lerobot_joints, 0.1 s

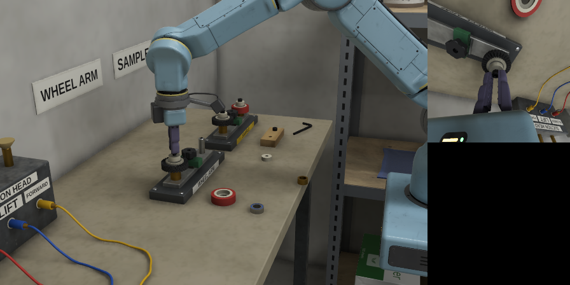R joints -18 40 10 79 -28 72 -26, 605 238 957, 2 0 -100, -57 82 -1, 10. Torso joints 468. Camera 190 1119 1337, 33 -87 -36, -94 -34 -3
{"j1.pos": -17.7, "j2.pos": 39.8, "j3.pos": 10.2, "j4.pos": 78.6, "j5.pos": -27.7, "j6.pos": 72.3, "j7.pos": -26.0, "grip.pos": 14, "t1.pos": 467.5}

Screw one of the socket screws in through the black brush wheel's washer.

{"j1.pos": -21.8, "j2.pos": 40.1, "j3.pos": 3.5, "j4.pos": 77.6, "j5.pos": -23.2, "j6.pos": 73.2, "j7.pos": -2.5, "grip.pos": 0, "t1.pos": 467.4}
